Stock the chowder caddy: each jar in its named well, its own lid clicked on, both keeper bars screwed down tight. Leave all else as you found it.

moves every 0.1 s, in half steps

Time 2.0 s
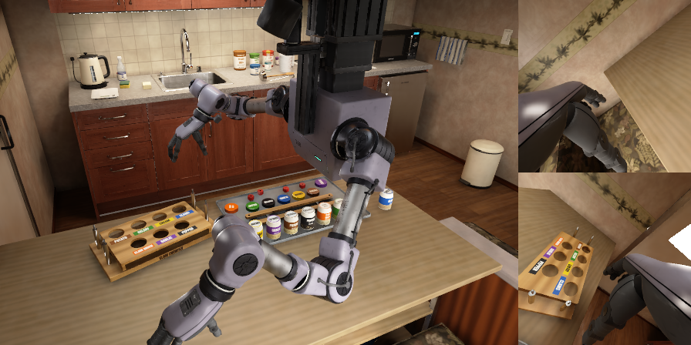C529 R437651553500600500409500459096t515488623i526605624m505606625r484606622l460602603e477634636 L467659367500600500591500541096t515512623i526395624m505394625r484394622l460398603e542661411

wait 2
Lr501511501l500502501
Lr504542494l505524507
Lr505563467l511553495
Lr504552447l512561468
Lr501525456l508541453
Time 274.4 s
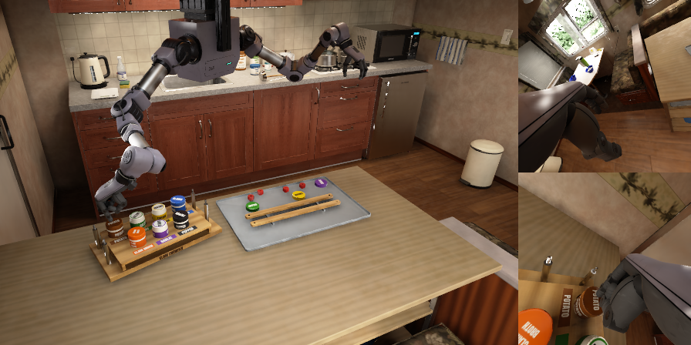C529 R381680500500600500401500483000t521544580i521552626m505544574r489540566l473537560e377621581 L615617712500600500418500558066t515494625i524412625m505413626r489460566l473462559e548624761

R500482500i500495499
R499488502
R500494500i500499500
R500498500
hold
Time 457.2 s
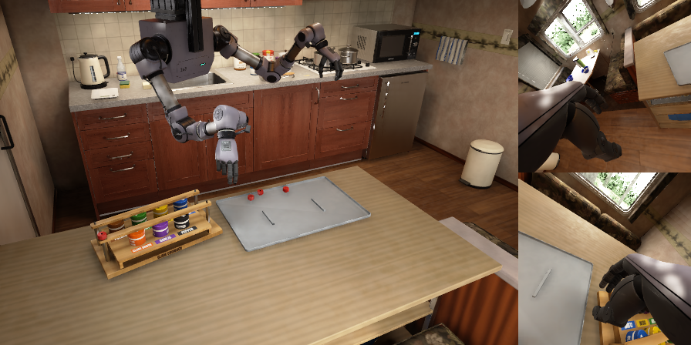C529 R477667543499600499512499401034t515523624i523571625m505572625r489540566l473537559e422653620 L585617707500600500418500557066t515494625i524412625m505413626r489460566l473462559e517624756

R541510511500486500500
R539510512500476500500
R541510513500470500500
R546512515500464500500
R547512518500462500500
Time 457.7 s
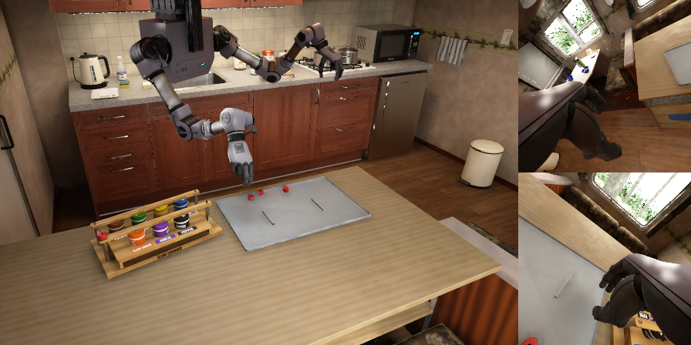C529 R488670546499600499533500406034t515523624i523571625m505572625r489540566l473537559e426651622 L585617707500600500418500557066t515494625i524412625m505413626r489460566l473462559e517624756

R542512518501462498500
R542512520501460498500
R542512520500462500500
R543512522500462500500
R542512524501462498500
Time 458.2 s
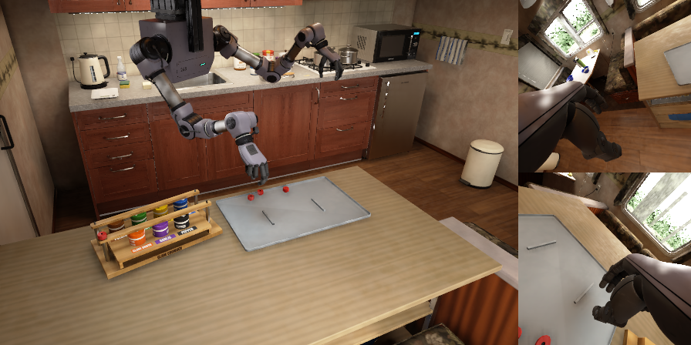C529 R499673551499600499563500422034t515523624i523571625m505572625r489540566l473537559e428650622 L585617707500600500418500557066t515494625i524412625m505413626r489460566l473462559e517624756

R539512525501462498500
R536512526501462498500
R536512528500460500500
R533512529500462500500
R535512530501462498500
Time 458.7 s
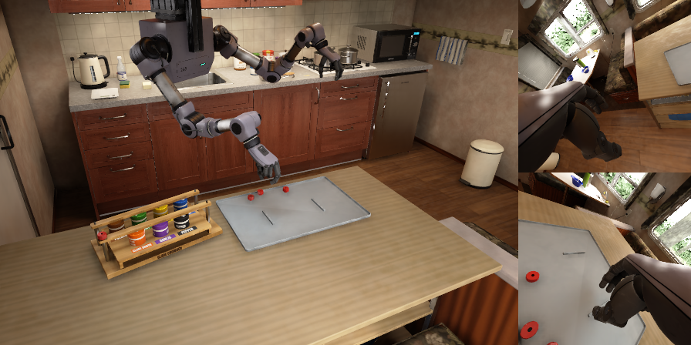C529 R510677558500600499587500451034t515523624i523571625m505572625r489540566l473537559e431649622 L585617707500600500418500557066t515494625i524412625m505413626r489460566l473462559e517624756

R534512531501462498500
R531514532500462500500
R530512534500462500500
R529514536501460498500
R529514538501462498500
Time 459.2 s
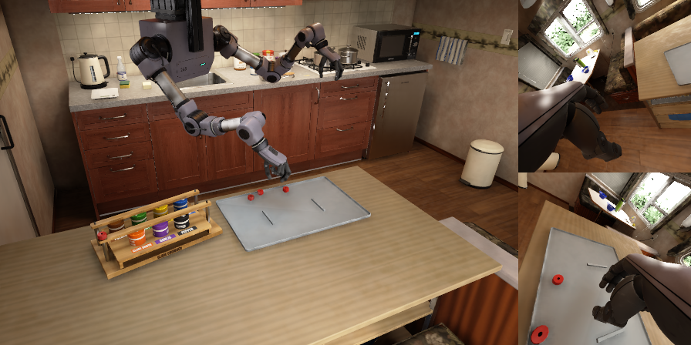C529 R518680567500600499599499484034t515523624i523571625m505572625r489540566l473537559e434646622 L585617707500600500418500557066t515494625i524412625m505413626r489460566l473462559e517624756

R526516539500462500500
R526516539500462500500
R523518540500462500500
R523518540500464500500
R519516535500470500500
